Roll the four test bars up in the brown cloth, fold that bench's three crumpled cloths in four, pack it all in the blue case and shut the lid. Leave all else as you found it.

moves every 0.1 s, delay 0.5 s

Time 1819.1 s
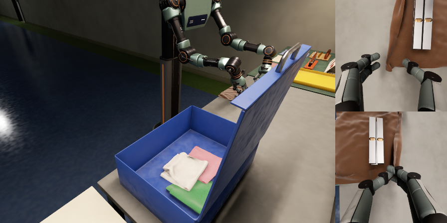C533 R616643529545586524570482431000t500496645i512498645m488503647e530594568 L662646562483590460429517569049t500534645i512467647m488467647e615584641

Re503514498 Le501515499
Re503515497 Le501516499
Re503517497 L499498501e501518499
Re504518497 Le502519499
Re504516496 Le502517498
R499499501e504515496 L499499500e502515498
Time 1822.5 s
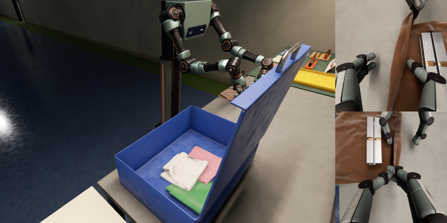C533 R616643529545586524570482431000t500496645i512498645m488503647e532610567 L645655539464576446429515569069t500544645i512458647m488458647e616592631

L508498503501500499500
L510498509502499497500
L511498512502499497500
L511498512501499497500
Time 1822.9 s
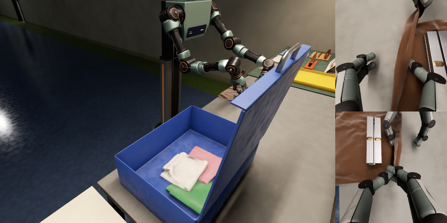C533 R616643529545586524570482431000t500496645i512498645m488503647e532610567 L647655537463575445429516569069t500544645i512458647m488458647e620587628

L512498511501500497500
L510498511502500498500
L506498508
hold
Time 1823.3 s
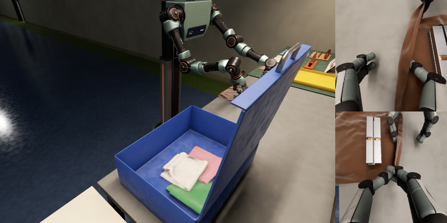C533 R616643529545586524570482431000t500496645i512498645m488503647e532610567 L652655539466577447429516569069t500544645i512458647m488458647e622586628

L499499502500500499500
L499498501
hold
Lt500496500i500504500m500504500
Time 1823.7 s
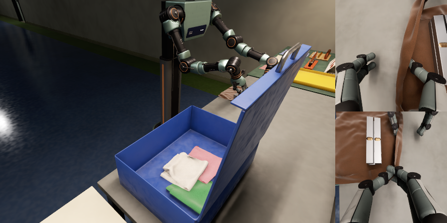C533 R616643529545586524570482431000t500496645i512498645m488503647e532610567 L656655543468579448430517569069t500544645i512458647m488458647e623587630

L501499504500500499500t500495500i500505500m500505500
L504498508500499497500t500495500
L505498510500499496500t500495500i500505500m500505500
L505498510501499496500t500495500i500505500m500505500
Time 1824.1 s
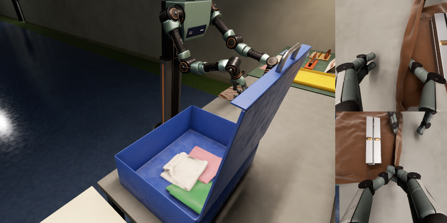C533 R616643529545586524570482431000t500496645i512498645m488503647e532610567 L656655543469580448430517569069t500544645i512458647m488458647e623587630

L505498510501499496500t500495500i500505500m500505500
L504498510501499496500t500495500i500505500m500505500
L505499509501500496500t500495500i500505500m500505500
L505499508500500496500t500495500i500505500m500505500
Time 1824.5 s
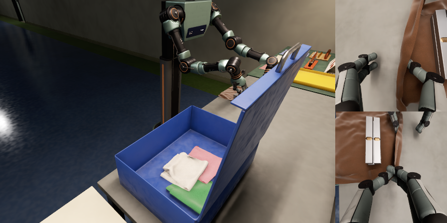C533 R616643529545586524570482431000t500496645i512498645m488503647e532610567 L658655545472581448430519568059t500539645i512462647m488462647e621591633

L505499509500499496500t500495500i500506500m500506500
L505499510501499496500t500495500i500506500m500506500
L505498509501499496500t500495500i500506500m500506500
L505499509501499496500t500495500i500506500m500506500
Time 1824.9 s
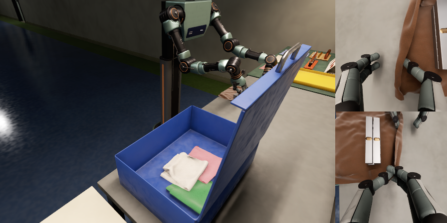C533 R616643529545586524570482431000t500496645i512498645m488503647e532610567 L661655549477583449430522568048t500533645i512468647m488468647e619595635

L505499509500499495500t500495500i500506500m500506500
L505499509500499496500t500495500i500506500m500506500
L502499507t500495500i500506500m500506500
L499500504500500499500t500495500i500506500m500506500
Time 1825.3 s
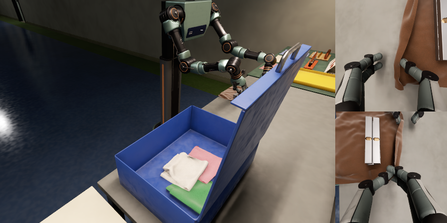C533 R616643529545586524570482431000t500496645i512498645m488503647e532610567 L663655552482585450431526567035t500527645i512475647m488475647e617598638

L497500502t500495500i500506500m500506500
L497499502t500495500i500506500m500506500
L497499503t500495500i500506500m500506500
L497499503t500495500i500506500m500506500
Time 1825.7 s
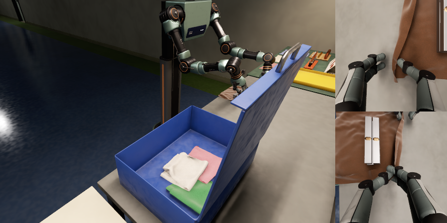C533 R616643529545586524570482431000t500496645i512498645m488503647e532610567 L666655555488586450431529567022t500521645i512481647m488481647e616601641

L497499503t500495500i500506499m500506499
L497499503t500495500i500506499m500506499
L497499502t500495500i500506500m500506500
L497499502t500495500i500505500m500505500
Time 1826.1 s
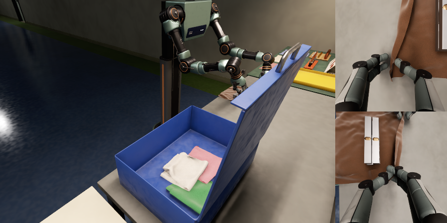C533 R616643529545586524570482431000t500496645i512498645m488503647e532610567 L665655556488586450432530567010t500515645i512488647m488488647e615602641

L497499502t500495500i500505500m500505500
L498499503t500495500
Lt500494499
Lt500494497i500504498m500506497
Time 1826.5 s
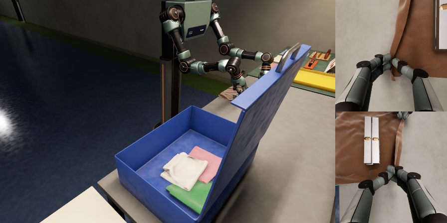C533 R616643529545586524570482431000t500496645i512498645m488503647e532610567 L664655557488586450432530567000t500509645i512495646m488495647e614603642

L499499501t500488494i500510496m500512495
Lt500482490i500514493m500516492
Lt500482490i500514493m500517492
hold
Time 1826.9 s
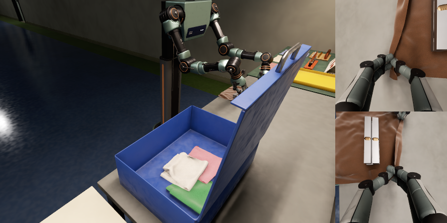C533 R616643529545586524570482431000t500496645i512498645m488503647e532610567 L663655557488586450432529567000t500507647i512497647m488495648e613604643

L498497501m500513493
L497494502
L496492503
L496491503
L496490503
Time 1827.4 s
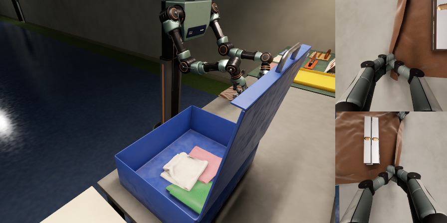C533 R616643529545586524570482431000t500496645i512498645m488503647e532610567 L663655558488586450432529567000t500503644i512499647m488500646e613604643

L496490503
L496491504
L496491504t500503501i500497500m500492502
L497492503
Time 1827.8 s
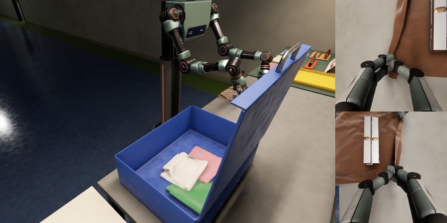C533 R616643529545586524570482431000t500496645i512498645m488503647e532610567 L662653558488586450432529567000t500502644i512499647m488504645e612605643

hold
Lt500500501i500501499m500496501
Lt500501500m500496501
Lt500502500i500501499m500495501
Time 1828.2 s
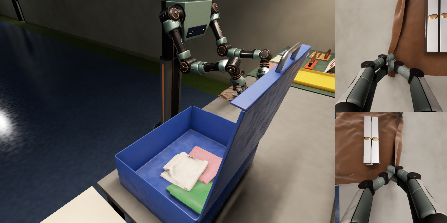C533 R616643529545586524570482431000t500496645i512498645m488503647e532610567 L661650559488586450432530567000t500502644i512499647m488504645e610606644

Lt500504501i500501500
Lt500503500i500502499
Lt500502500
hold
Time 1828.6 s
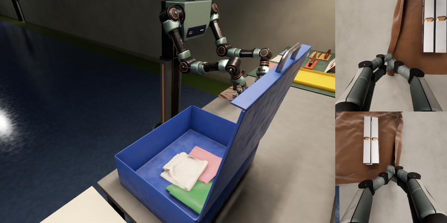C533 R616643529545586524570482431000t500496645i512498645m488503647e532610567 L660648560488586450432529567000t500502644i512496647m488500645e610606644

L498499500t500502500
L494499493500500502500t500508502i500496501m500489503
L489500486500501505500t500521502i500484501m500477503
L486500482500501506500t500528502i500478501m500470503
L485501482500501506500t500524501i500478500m500474501
L486503484499501506500t500513500m500485500
L486505488499501505500m500494500
L486507491499501503500t500501500m500499500
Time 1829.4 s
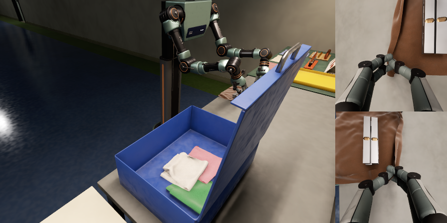C533 R616643529545586524570482431000t500496645i512498645m488503647e532610567 L659649558486585450431528567000t500505643i512495646m488498645e611604642

L487508492498501503500t500499500
L492508494m500501500
L496507497
R500499501 L500505498t500499500i500501500
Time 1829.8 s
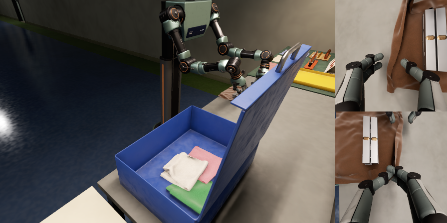C533 R616643529545586524570482431000t500496645i512498645m488503647e532610567 L653650550478584450430522568044t500532645i512472647m488469647e611601637

L502503497m500501500
L505501496
L505500497
L506499496499500499500
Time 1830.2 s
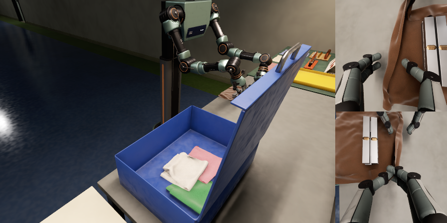C533 R616643529545586524570482431000t500496645i512498645m488503647e532610567 L649654547474582449430521568045t500532645i512470647m488469647e610600636

L506499496
R498499502 L506499497499500499500
R498499503501500501500 L507499499t500499501
R496499505 L508498503500500498500
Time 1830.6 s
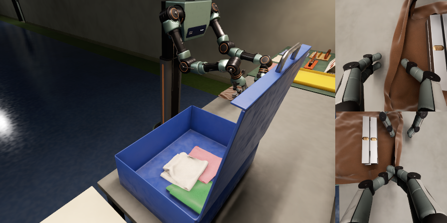C533 R616643529545586524570482431000t500496645i512498645m488503647e532610567 L650655545474582449430521568043t500531645i512471647m488470647e613598634

R494498507501500501500 L509498506500499497500
R493499508501500501500 L508499508500499497500
R493499508501500501500 L508499509501499497500
R493499508501500501500 L508499508501500497500t500501500
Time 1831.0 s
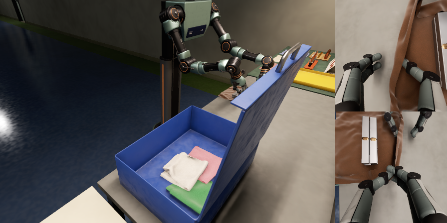C533 R616643529545586524570482431000t500496645i512498645m488503647e532610567 L653655543475581448430522568043t500531645i512471647m488470647e616595633

R493499507501500501500 L508499508
R495499505501500501500 L505499506500500499500t500501500
L502499503t500501499
hold
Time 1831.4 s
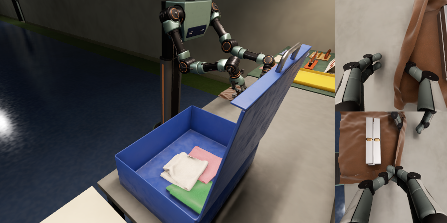C533 R614643532544586525571485431000t500496645i512498645m488503647e530611569 L657655545478582448430524568042t500529646i512471647m488470647e616596634

L500499501500500499500t500500499
hold
hold
Lt500499500
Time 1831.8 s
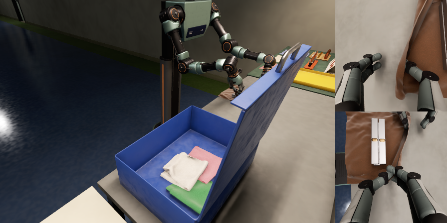C533 R612643534542587526571486431000t500496645i512498645m488503647e529612570 L660655548480583448431525568042t500530646i512471647m488470647e617596635

Lt500498501i500503500m500504500
L499499501t500496501i500505500m500506500
L498499502i500506500
L497499503t500494500i500505500m500506500
L497499503499500499500t500494500i500505500m500506500
L497499503t500494500i500505500m500506500
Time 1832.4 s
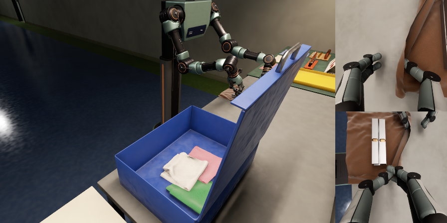C533 R612643534542587527571487431000t500496645i512498645m488503647e529612570 L660655548481584448431526568043t500531645i512472647m488471647e617596635

L497498503t500493500i500505500m500506500
L497499503t500493500i500506500m500506500
L497499503499500499500t500493499i500506500m500506500
L497499503t500492499i500506500m500506500
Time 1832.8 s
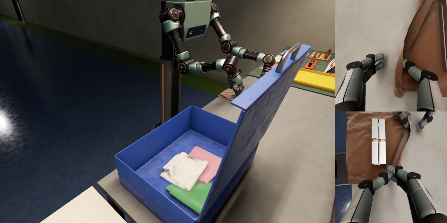C533 R612643534542587527571487431000t500496645i512498645m488503647e529612570 L659655548481583448431526568031t500526646i512478647m488478647e616598636

L497499503t500492499i500506500m500506500
L498499503t500493499i500506499m500506499
L498499503t500493499i500506499m500506499
L498498503499500499500t500493500i500505500m500506500
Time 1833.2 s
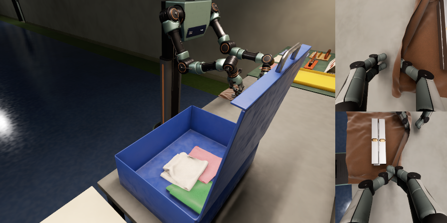C533 R612643534542587527571487431000t500496645i512498645m488503647e529612570 L658655549482583448431527567019t500520647i512484647m488485647e614600638

L497499503t500494499i500504500m500505500
L497499503t500493499i500504500m500505500
L498499503t500492499i500505500m500506500
Li500505500
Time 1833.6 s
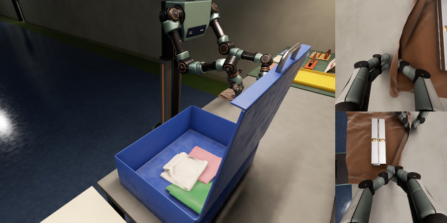C533 R612643534542587527571487431000t500496645i512498645m488503647e529612570 L657655550482583447431528567006t500514646i512491646m488491647e613601639

L499499501t500493499
Lt500494498i500503499m500505498
Lt500487494i500509496m500510495
Lt500481490i500514493m500515492
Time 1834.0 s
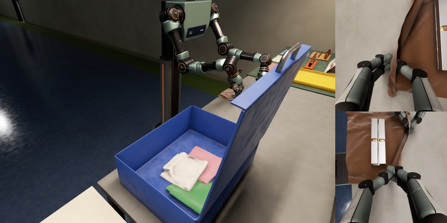C533 R612643534542587527571487431000t500496645i512498645m488503647e529612570 L657655551483583447432529567000t500509646i512496647m488497647e611603640

L497496503t500480488i500515492m500516491
L496492505t500480489
L495490507
L494489507
L494489506
L494490506
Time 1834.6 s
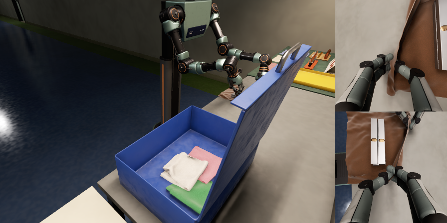C533 R612643534542587527571487431000t500496645i512498645m488503647e529612570 L656655551483583447432529567000t500506646i512498647m488498647e611603640

L494490506
L494490506
L496493505
L498496502
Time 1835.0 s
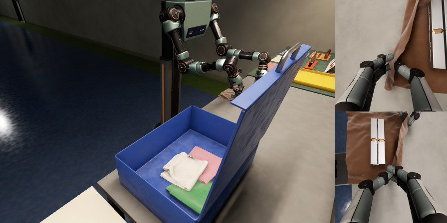C533 R612643534542587527571487431000t500496645i512498645m488503647e529612570 L655651554483583447431529567000t500505646i512498646m488498647e608605642

hold
hold
R498499502 L496496507501500501500
R496498504 L492493513502500502500
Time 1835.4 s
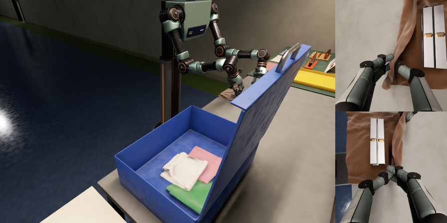C533 R612643534542587527571487431000t500496645i512498645m488503647e529612570 L652647556483583447431529567000t500505646i512498646m488498647e606607643

R495497506 L491492515502500503500
R495497506 L491492515503500503500
R495498506 L491493515503500503500
R495499505 L491494514503500503500
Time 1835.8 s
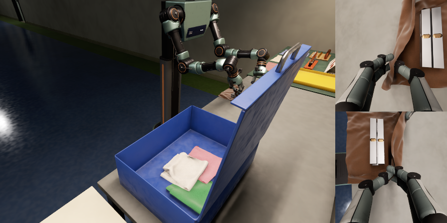C533 R612643534542587527571487431000t500496645i512498645m488503647e529612570 L652647556483583447431529567000t500505646i512498646m488498647e606607643

R494500505 L490496514
R493501506 L490498514502500502500
R492501507 L489500514502500502500
R493501507 L490499513502500502500
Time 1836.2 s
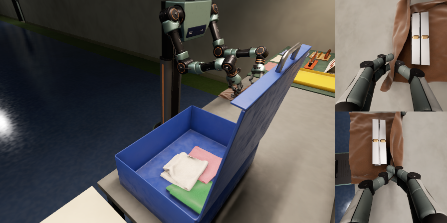C533 R610642536542587527571487431000t500496645i512498645m488503647e528613572 L649644562479584450430523568000t500505646i512498646m488498647e604609646

R494501507501500499500 L490500513
R493501507 L490500513502500502500
R493501507 L489501513
R493501507 L490500512501501502500
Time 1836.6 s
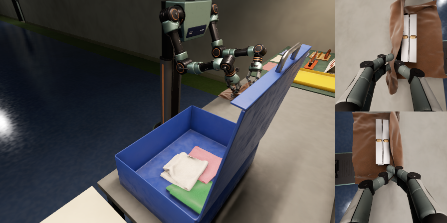C533 R608642538542587527571487431000t500496645i512498645m488503647e526615574 L645643568477585452429519568000t500505646i512498646m488498647e601612649

R493504507 L491502511501501501500
R493505507501499500500 L492504510501500501500
R492506507 L492506508501500501500
R492506507501500501500 L492506508501500501500
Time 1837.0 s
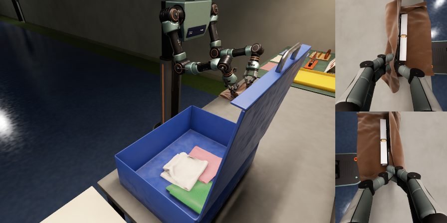C533 R605643541543586527571487431000t500496645i512498645m488503647e523616576 L640643573475585455429515569000t500505646i512498646m488498647e598614652

R492506508 L492506508501500501500
R492506508501500501500 L492506508501500501500
R492506508501500501500 L492507508501500501500
R492506507 L492506507
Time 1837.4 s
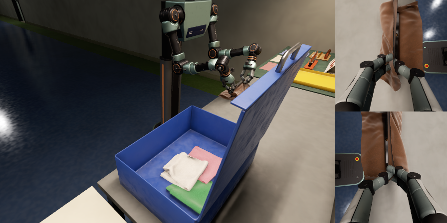C533 R602645543543586528571487431000t500497645i512498645m488503647e520617579 L637645577473586456429513569000t500505646i512498646m488498647e595615655

R495504505 L495503505
hold
L500500501
hold
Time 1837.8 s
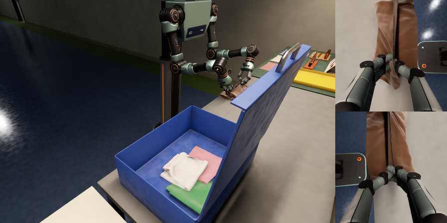C533 R599648546542586529571489431000t500497645i512498645m488503647e517618581 L634648580472586457429511569000t500505646i512498646m488498647e592617657

hold
hold
hold
R499499501t500512493i500494496m500489494 L499499502t500486492i500509495m500510494
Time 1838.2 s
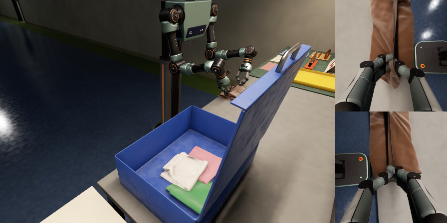C533 R597650548541586530571490431000t500497645i512498645m488503647e516619583 L632649582472586457429511569000t500505646i512498646m488498647e591617658

R498499502t500496498i500509500m500505498 L498499502t500502497i500494499m500495498
Rt500481500i500519501m500520499 L498499502t500519500i500479501m500479500
R498499502t500478501i500524502m500522500 Lt500524500i500477500m500478500
Rt500475501i500524502m500523500 L499499502t500523501i500477501m500476501
R498499502t500487500m500512500 L498499502t500511500i500488500m500487500
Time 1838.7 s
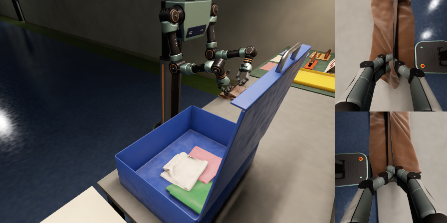C533 R598650548541586530571490431000t500496645i512498645m488503647e516619583 L632650582472586457429511569000t500505646i512498646m488498647e591617658

R498498502t500495500 Lt500503500m500494500
R498498502 L498498501i500499500
L498498502
R498499502 L498499502
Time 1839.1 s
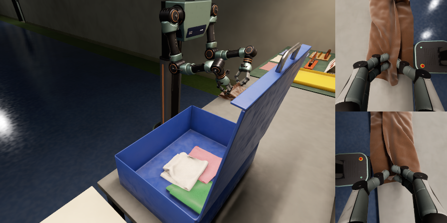C533 R597650548541586530571490431022t500479645i512517646m488520646e516619583 L632650582472586457429511569025t500523645i512480647m488481646e590617659

R498498502 L498498502
R498497502 L498496502
R497494503 L497494503
R496491504 L496492504
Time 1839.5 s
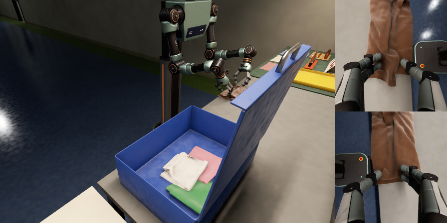C533 R597649549541586530571490431040t500471645i512528647m488528646e515619583 L631649583472586457429511569040t500529645i512472647m488472647e590617659

R496490504 L496490504
R496490504 L496489504
R496490504 L496490503
R497490503 L496491503
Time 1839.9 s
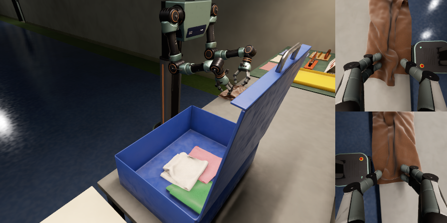C533 R596649549541586530571490431040t500471646i512528647m488528646e515619584 L631648583472586457429511569040t500529645i512472647m488472647e589618659

R498493502 L498493502
hold
hold
L499500501
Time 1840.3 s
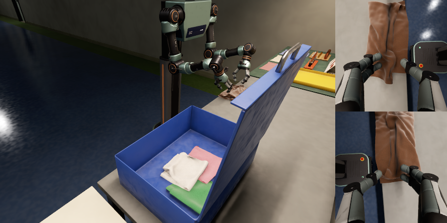C533 R594645551541586530571490431040t500471646i512528647m488528646e515619585 L629645585472586457429511569040t500529645i512472647m488472647e588618660

B499500500
B492500500
R499499501 B479500500
R497498503500500500500 L498498502500500500500 B464501500
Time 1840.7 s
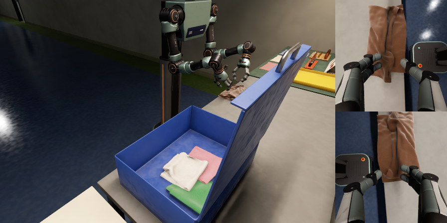C533 R594643551541586530571490431040t500471646i512528647m488528646e515619585 L629643585472586457429511569040t500529645i512472647m488472647e588618659

B451501501
B442501501
B439501501
R501500499 B441502501
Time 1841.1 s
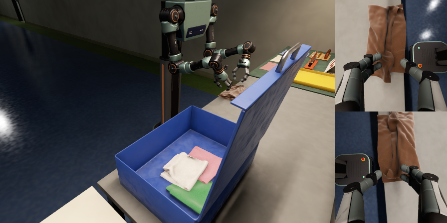C533 R593643552541586530571490431040t500471646i512528647m488528646e512619587 L628643586471586458429510569040t500529645i512472647m488472647e585618662

B447501501
B457501500
B468501500
B483501500
